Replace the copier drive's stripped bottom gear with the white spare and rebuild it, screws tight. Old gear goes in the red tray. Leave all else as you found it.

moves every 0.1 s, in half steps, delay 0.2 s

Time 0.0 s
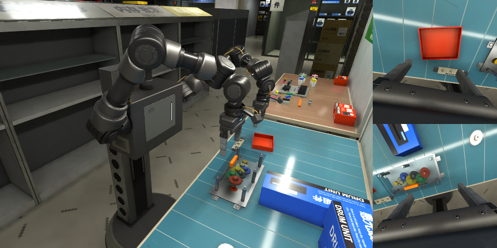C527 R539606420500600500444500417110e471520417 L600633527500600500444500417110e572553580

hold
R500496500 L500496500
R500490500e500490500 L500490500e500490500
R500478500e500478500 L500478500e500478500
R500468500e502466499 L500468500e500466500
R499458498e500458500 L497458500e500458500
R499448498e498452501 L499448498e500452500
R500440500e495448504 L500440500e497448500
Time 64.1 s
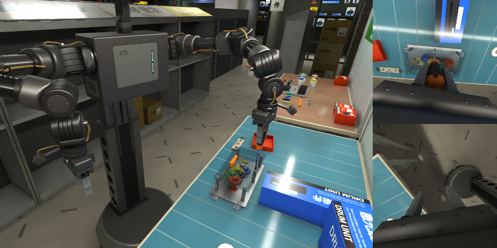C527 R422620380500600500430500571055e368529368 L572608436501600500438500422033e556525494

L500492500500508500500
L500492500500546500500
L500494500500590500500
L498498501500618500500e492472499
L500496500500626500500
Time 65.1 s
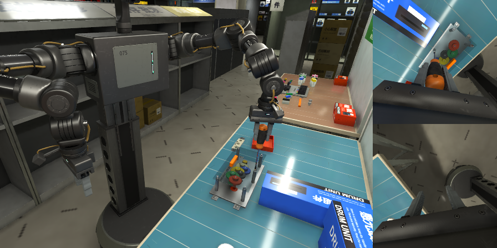C527 R422620380500600500430500571055e368529368 L572607436500600499401500511033e554518494

L500500503500624500500e499500498
L500498500500624500500e498500497
L500498500500626500500e498500497
L500500500500624500500e498500497
L500500500500626500500e499502498
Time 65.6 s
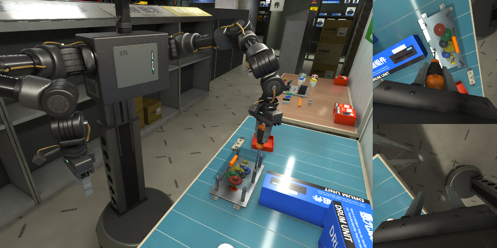C527 R422620380500600500430500571055e368529368 L572607436499600500469500595033e554518493

L500500500500626500500
L500500500500626500500e499502498
L500498500500626500500e500502500
L500498500500624500500e500502500
L501498502500624500500e498494501
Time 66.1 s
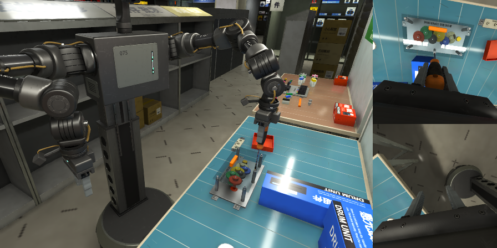C527 R422620380500600500430500571055e368529368 L572607436500600501567500574033e553518492

L500500500500624500500e499500498
L499500498500626500500e500500500
L499500498500616500500e501502502
L500498500500578500500
L500498500500534500500
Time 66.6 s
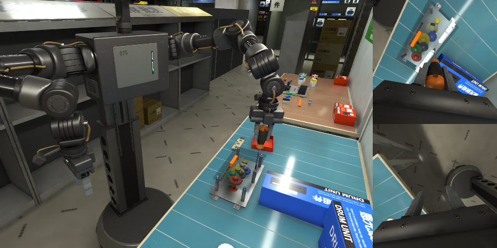C527 R422620380500600500430500571055e368529368 L572607436501600501598500479033e553518492

L500498500500508500500
L498500501
hold
hold
L500504500500516500500
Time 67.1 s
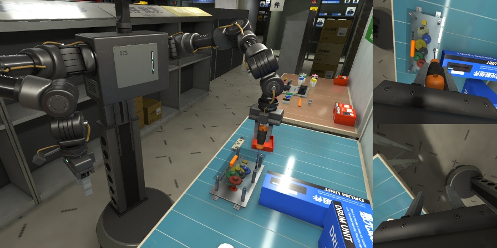C527 R422620380500600500430500571055e368529368 L572607436501600501585500447033e553518492

L500510500500522500500
L498510501500480500500
L501504502500422500500
L501504502500384500500
L501504502500376503500
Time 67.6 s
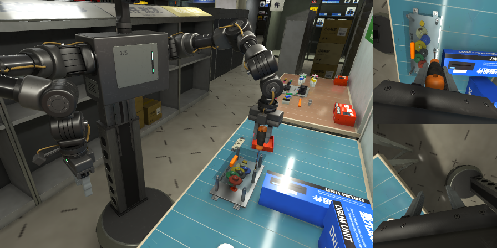C527 R422620380500600500430500571055e368529368 L572608436501600501582500443033e553518492

L500504503498374501500e508522501
L500504503498372501500e506508505
L500504503500372500500e502502503
L498504501501374502500e501502502
L498504501501374502500e501502502
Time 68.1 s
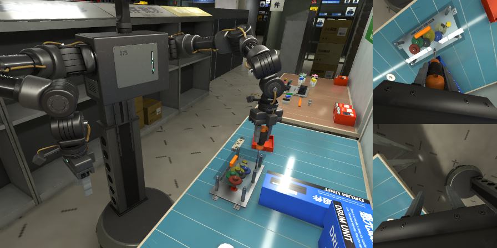C527 R422620380500600500430500571055e368529368 L572608436500600501592500539033e555523493

L498504501501374502500
L498504501500374500500e504504505
L498504501498374501500e505504504
L498504501498374501500e504498505
L498504501500372503500e502500503
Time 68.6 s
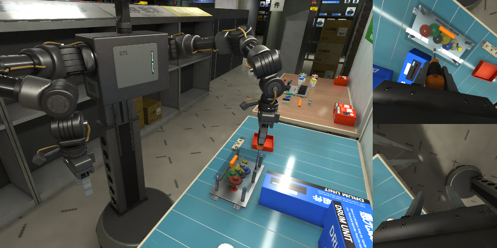C527 R422620380500600500430500571055e368529368 L572608436500600500513500599033e555523493

L500504500500372503500e501500502
L500504500500374503500e502504499
L499504498501374502500e500504500
L497504500500372500500e501502502
L498504501500374500500e502502503
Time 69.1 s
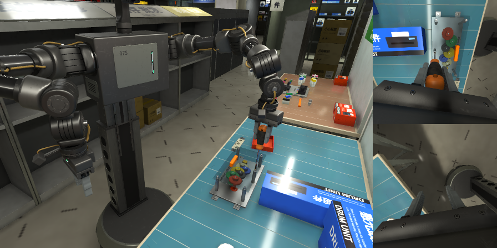C527 R422620380500600500430500571055e368529368 L572608436500600499421500561033e556523494

L500504500498374501500e502500503
L500504500500374503500e500502500
L500504500498380501500
L500504500498420501500e503506500
hold
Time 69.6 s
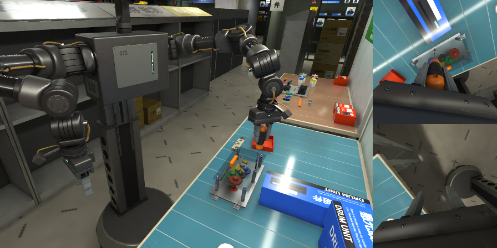C527 R422620380500600500430500571055e368529368 L572608436501600499408501461033e556522494

L500504500500492503500
hold
L500504500
hold
L498500501
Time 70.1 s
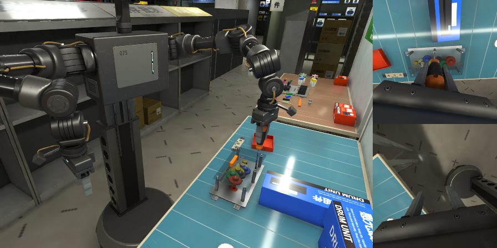C527 R422620380500600500430500571055e368529368 L572608436501600500427500432033e556523494

L498496501500500500500
L498492501500524500500
L500492500500570500500
L500494500500606500500
L500498500500622500500
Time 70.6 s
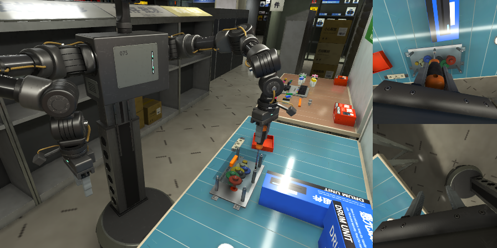C527 R423620380500600500430500571055e368529368 L572607436501600499424500435033e556522494

L498500501500624500500
L500500503500626500500e496488498
L501498502500626500500
L501498502500624500500e499498498
L500498500500626500500e499502498
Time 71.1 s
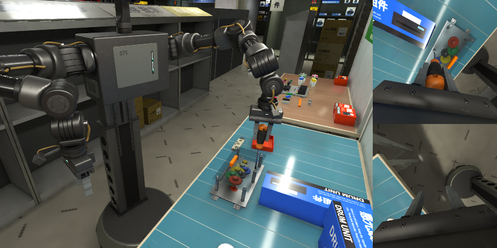C527 R422620380500600500430500571055e368529368 L572607436500600499406500535033e554518494

L500500500500624500500
L501500502500624500500e499502498
L501498502500624500500e500506497
L501498502500624500500
L500500500500626500500e498500497
